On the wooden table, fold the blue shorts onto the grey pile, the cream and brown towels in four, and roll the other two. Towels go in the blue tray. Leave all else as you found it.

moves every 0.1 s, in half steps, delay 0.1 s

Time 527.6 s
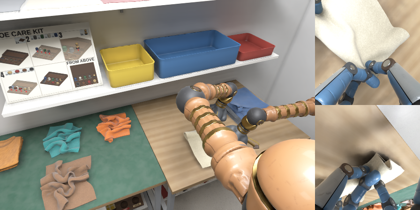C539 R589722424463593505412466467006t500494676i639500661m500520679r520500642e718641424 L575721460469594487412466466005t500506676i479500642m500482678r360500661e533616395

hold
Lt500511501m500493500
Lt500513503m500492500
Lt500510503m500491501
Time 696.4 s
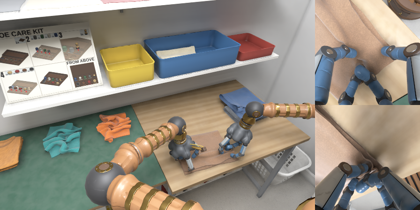C539 R601725426477597492534500406024t500489678i480500642m500532676r453500679e716639403 L540725410523597508535500406052t500556678i547500679m502484678r520500642e470627319

Rm500511502
Rm500511501
Rm500511501
R501500499m500512501
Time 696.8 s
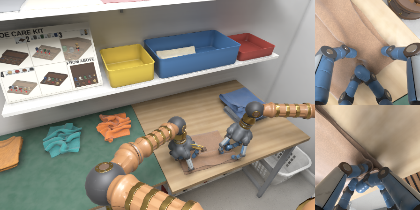C539 R601725426477597492534500406035t500489678i480500642m500543678r453500679e716639403 L540725410523597508535500406052t500556678i547500679m502484678r520500642e470627319

R501492496 L501494496
R503474492 L503474492
R504456490 L503458489e494474503
R506450489 L504450487
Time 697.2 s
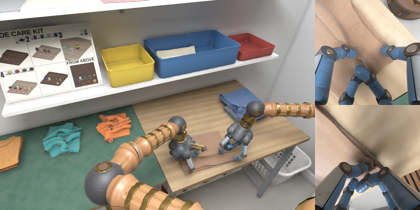C539 R602723425477597492535500406046t500488679i480500642m500554679r453500679e717638403 L540723409523597508535500406054t500556679i547500679m501483678r520500642e469626318

R503452483e504474507 L509450486
R500454475501500501500 L513452485503500500500
R499454467503500503500 L516456482
R499454465501500504500 L517454480503500500500
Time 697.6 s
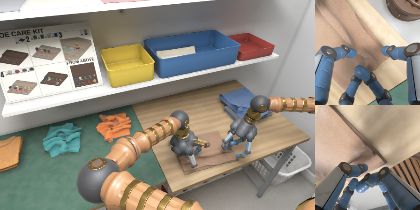C539 R602712422477597493534501406047t500488679i480500642m500555679r453500679e720633404 L541712406523597510535501406054t500556679i547500679m500483679r520500642e467619317

R500454466501500504500 L520454480504500499500
R502456465 L520456480e493480493
R499456465501498501500 L517456480503502497500e493476493
R499456465501498504500 L517454480504502499500
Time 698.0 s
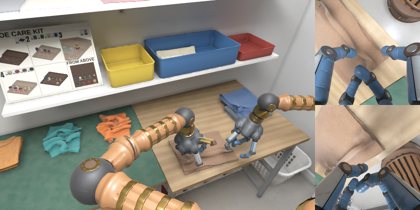C539 R602702414474596494534504406047t500488679i480500642m500555679r453500679e724629404 L546702402523597512535504406054t500557679i547500679m500483679r520500642e465614314

R499464470 L516462482
R502480484 L510480490
R501494496500500500500
hold
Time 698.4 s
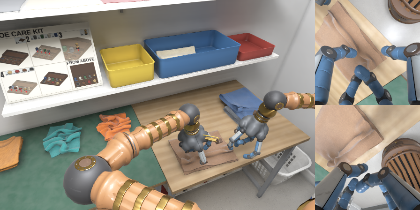C539 R602695408472596495535505406047t500488679i480500642m500555679r453500679e725627404 L548695399523596514534505406054t500557679i547500679m500483679r520500642e463610312

hold
Li512500501m500493500
hold
Li512500500m500493500
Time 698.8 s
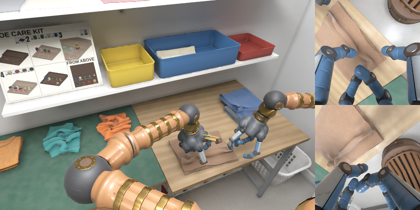C539 R602695409472596495535505406047t500488679i480500642m500555679r453500679e725627404 L548695400524596514534505406055t500557679i549500679m500482679r520500642e463610312

Li511500499m500494500
Li511500499
Li512500499
Li508500500
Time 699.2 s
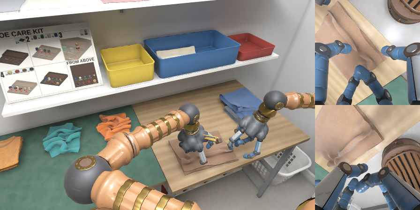C539 R602695409472596495535505406047t500488679i480500642m500555679r453500679e725627404 L548695399524596514534505406063t500557679i564500679m500474678r520500642e463610312

hold
hold
Rt500491499r489500500
Rr487500501
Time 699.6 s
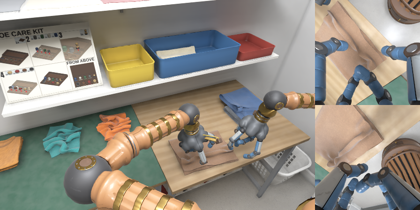C539 R602695409472596495535505406047t500488679i480500642m500555679r452500679e725627404 L548695399524596514534505406065t500557679i572500679m500473678r520500642e463610312

Rt500491499r487500501
Rt500491501r487500500
Rr488500499
Rr490500499
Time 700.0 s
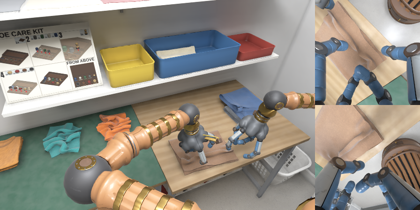C539 R602695409472596495535505406059t500475678i480500642m500555679r436500679e725627404 L548695399524596514534505406065t500557679i572500679m500473678r520500642e463610312

hold
Rr497500500
hold
hold
R493520515499502501500 L497518514500502497500
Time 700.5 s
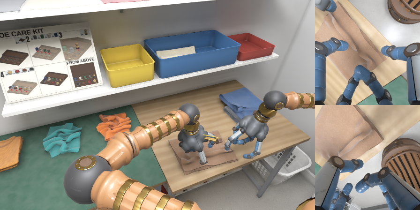C539 R602695409472596495535505406062t500473679i480500642m500555679r428500679e725627404 L548695399524596514534505406065t500557679i572500679m500473678r520500642e463610312

R484540532496504501500e479520504 L493540530
R480548539496504501500e474522505 L490550535497504497500
R481548541499504501500e473526504 L491548534497504497500
R483548537499506501500e475528503 L491546531499504499500
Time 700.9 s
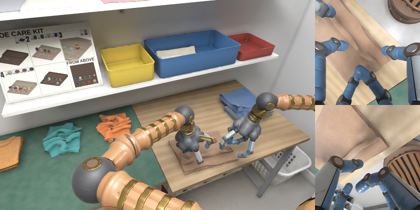C539 R598704416472596493532503405062t500473679i480500642m500555679r428500679e722630404 L547704406527596511532502405065t500557679i572500679m500473678r520500642e466616315

R483546537497506503500 L491544531500504497500
R483544537497504503500 L493544532500504497500
R484544535499504501500 L493546530499504499500e522530526
R490536521 L494536517499502499500e517518520
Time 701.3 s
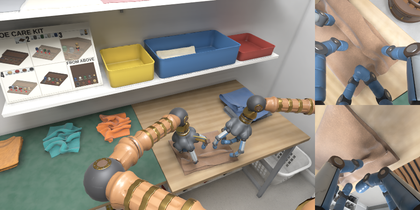C539 R594714425471595491529500404062t500473679i480500642m500555679r428500679e716637404 L545715413529595509529500404065t500557679i572500679m500473678r520500642e469623320

R497526506 L500524503
R503518497 L500518497
R503518494 L500518497
R500520497 L501520499
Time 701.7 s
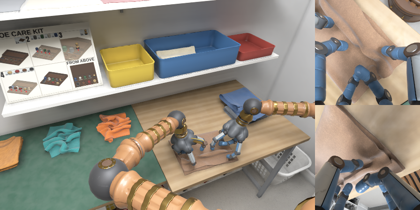C539 R593721426470595491528500404062t500473679i480500642m500555679r428500679e714640404 L544721415530595508528499404065t500557679i572500679m500473678r520500642e472627322

R500520500 L501520499
R500512500 L501512499
hold
hold
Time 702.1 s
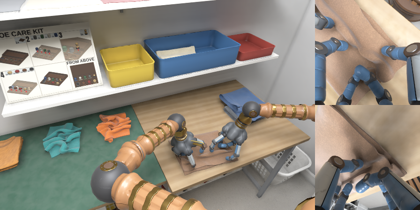C539 R593724427470595492528500404062t500473679i480500642m500555679r428500679e713642403 L544724415530595508528500404065t500557679i572500679m500473678r520500642e472629322

hold
hold
R501498499 L499498499
hold
hold
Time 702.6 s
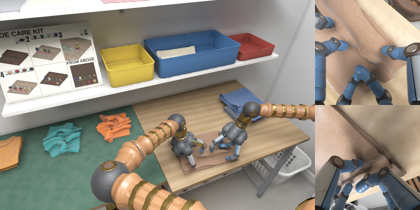C539 R593724426470595492528500404062t500473679i480500642m500555679r428500679e713642403 L544724415530595508528500404065t500557679i572500679m500473678r520500642e472629322

hold
R501500499
R501502499 L500500497
L500502497
hold
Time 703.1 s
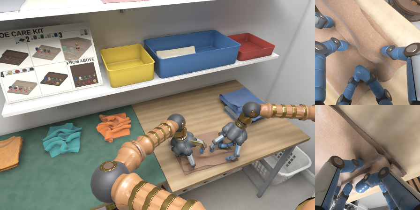C539 R593725426470595492528500404062t500473679i480500642m500555679r428500679e713643403 L544724415530595508528500404065t500557679i572500679m500473678r520500642e472629322

L501498499
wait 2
R500500497 L501500499
R500502497 L501502499
R501502499
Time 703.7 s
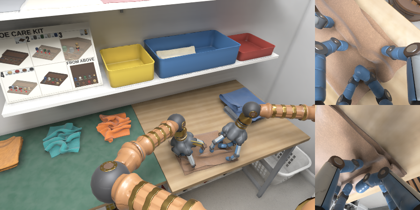C539 R593725426470595492528500404062t500473679i480500642m500555679r428500679e713643403 L544725415530595508528500404065t500557679i572500679m500473678r520500642e472630322

hold
hold
R500502497 L500502497
hold
R501502499
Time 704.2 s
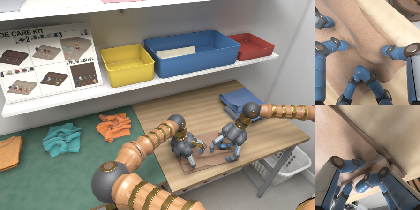C539 R593725426470595492528500404062t500473679i480500642m499555679r428500679e713643403 L544725415530595508528500404064t500557679i572500679m500473678r520500642e472630322

L501500499
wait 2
R500502497 L501502499
R500504497 L501504499
hold
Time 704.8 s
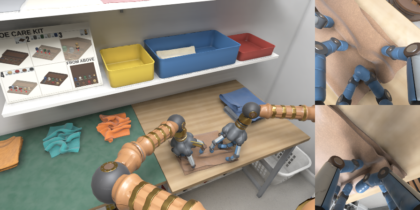C539 R593726426470595492528500404062t500473679i480500642m499555678r428500679e713643403 L544726415530595508528500404064t500557679i572500679m500473678r520500642e473630322

hold
Lm500493499
hold
Lm500492500
Lm500489502
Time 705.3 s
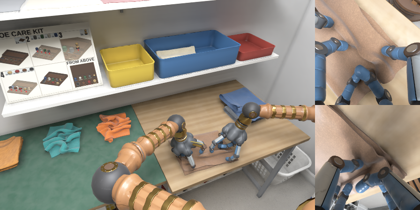C539 R593726426470595491528500404062t500473679i480500642m499555678r428500679e713643403 L544726415530595508528499404068t500557678i572500679m500469676r520500642e473630322

Lm500489502
Lm500488502
Lm499488502
Lm499488502
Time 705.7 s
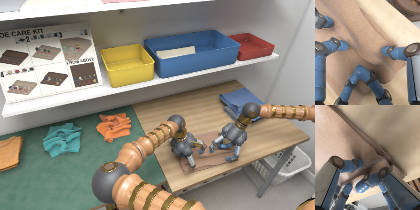C539 R593726426470595491528500404062t500473679i480500642m499555678r428500679e713643403 L544726415530595508528499404077t500556678i572500679m501460678r520500642e473630322

Lm499488502
Lm499487502
Lm499487501
Lm499487501
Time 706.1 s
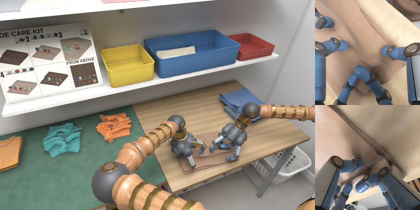C539 R593726426470595492528500404062t500473679i480500642m499555678r428500679e713643403 L544726415530595508528500404085t500556678i572500679m501452678r520500642e473630322

Rt500491500 Lm499487501
Rt500488499 Lm499487501
Rt500487500 Lm499487501
Rt500484501 Lm499487500
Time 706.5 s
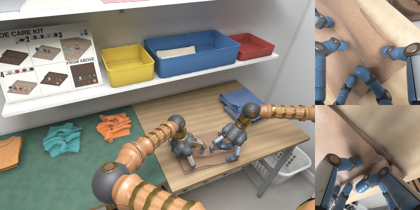C539 R593726426470595491528500404069t500465677i480500642m499554678r428500679e713643403 L544726415530595508528500404094t500556678i572500679m501442679r520500642e473630322

R500502500t500481502
Rt500481501
Rt500480501
Rt500484500
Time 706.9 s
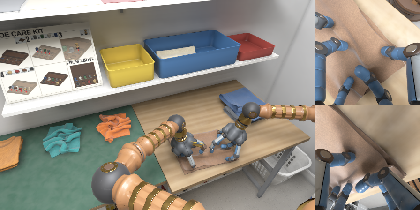C539 R593726426470595491528500404088t500446678i480500642m499554678r428500679e713643403 L544726415530595508528500404102t500555678i572500679m501434678r520500642e473630322

hold
hold
hold
hold
R501472499 L500472497
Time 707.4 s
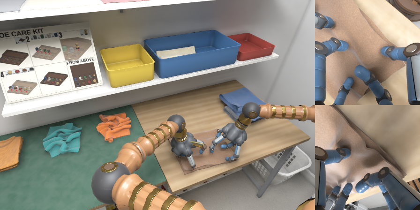C539 R593726426470595491528500404100t500435678i480500642m499554678r428500679e713643403 L544726415530595508528500404102t500555678i572500679m501434678r520500642e473630322

R501446496e503470511 L501444496e491468503
R504440482500502500500e510468510 L506440486500502500500e490464498
R509446469499504501500 L513448473500504500500e490472496
R510452465499504501500 L515450469500504500500
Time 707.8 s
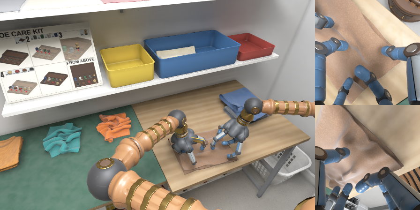C539 R593717425470595492527500404102t500433679i480500642m500555679r428500679e715638404 L545717414530595508528500404106t500556679i572500679m500431679r520500642e470625321

R512454463499504501500 L515452469500506500500
R510454465499504501500 L513454470500506500500
R510454465499504501500 L516454470499504499500
R512454466499504501500 L515454469499504499500e494474497
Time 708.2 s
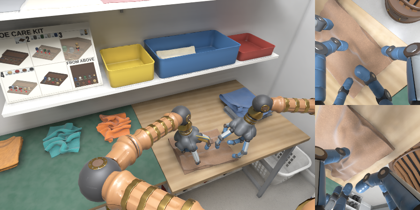C539 R596706417468595493524500403102t500433679i480500642m500555679r428500679e721635403 L548706407529595508524501403107t500557679i572500679m500431679r520500642e467619318

R510452465499504501500 L513452470500506500500
R512452463499504501500e514478500 L515452469
R512454463499504501500 L515454469499504499500
R510454465499504501500 L515454469499506499500
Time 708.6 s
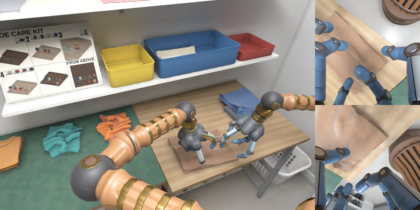C539 R598696410467594494520500402102t500433679i480500642m500555679r428500679e725631402 L551696400530595507521501402107t500557679i572500679m500431679r520500642e465613315

R509458466 L513456473
R507474479500502500500 L509474483499502501500
hold
L501500499499502499500
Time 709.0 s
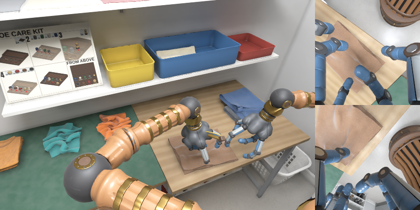C539 R600687403466594495517501402102t500433679i480500642m500555679r428500679e728628402 L553687395530595506518501402107t500557679i572500679m500431679r520500642e464609313

hold
hold
hold
hold
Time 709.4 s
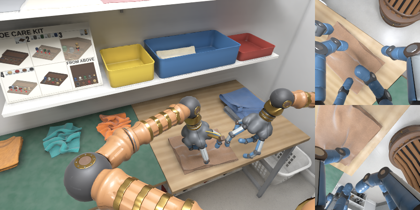C539 R600688404466594494517500402102t500433679i480500642m500555679r428500679e728628402 L553687395530595505518500402107t500557679i572500679m500431679r520500642e464609313

R500498497
R500498497
hold
L503498497
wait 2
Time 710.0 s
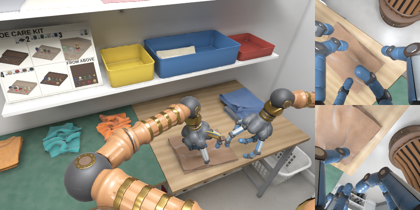C539 R600687403466594494517500402102t500433679i480500642m500555679r428500679e728628402 L554687395531595505518500402107t500557679i572500679m500431679r520500642e464609313

B502500500
R501498499 B509500500
B518500501
B527501502
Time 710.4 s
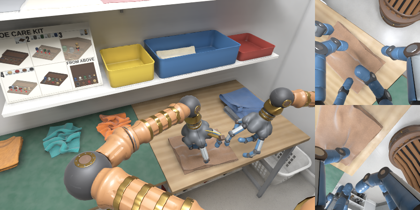C539 R600687405466594495517501402102t500433679i480500642m500555679r428500679e727628404 L553687397530595506518500402107t500557679i572500679m500431679r520500642e463609315

B533501502
B538500502
B540500503
B539501503
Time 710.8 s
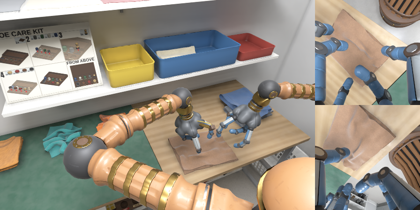C539 R593687420466594494518500402102t500433679i480500642m500555679r428500679e721628417 L546688412531595505518500402107t500557679i572500679m500431679r520500642e458609327

B536501502
B531500502
B524500501
B516500501
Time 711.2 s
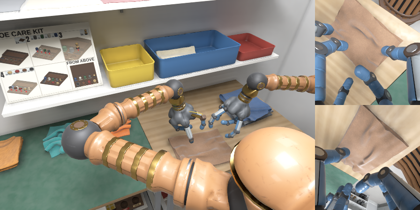C539 R587687434466594494519500402102t500433679i480500642m500555679r428500679e715628433 L540688425531595505519500402107t500557679i572500679m500431679r520500642e452609341

hold
hold
hold
hold
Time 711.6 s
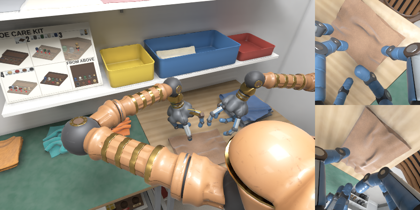C539 R586687436466594494519500402102t500433679i480500642m500555679r428500679e713628437 L539687427530595506519500402107t500557679i572500679m500431679r520500642e450609344

hold
hold
hold
hold
